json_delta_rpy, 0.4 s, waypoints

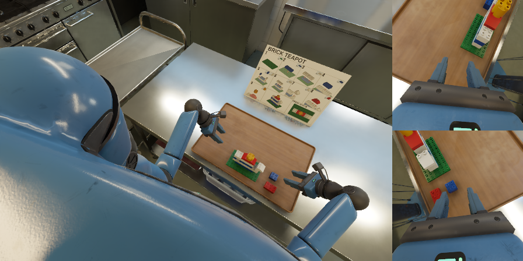R 485 -189 931, 19 59 -79, 95 -31 0, 46. L 478 166 944, 19 -59 -79, -95 -32 1, 46. Base. Camera 85 38 1696, 41 28 -87, 57 -82 0

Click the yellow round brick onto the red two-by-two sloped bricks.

{"right": {"position": {"x": 0.1, "y": 0.0, "z": -0.1}}, "left": {"position": {"x": 5.6, "y": 24.6, "z": -11.7}, "rotation": {"roll": 0.5, "pitch": -0.2, "yaw": 2.9}}, "base": {"forward": 0.0, "left": 0.2, "turn_left": 0.0}}
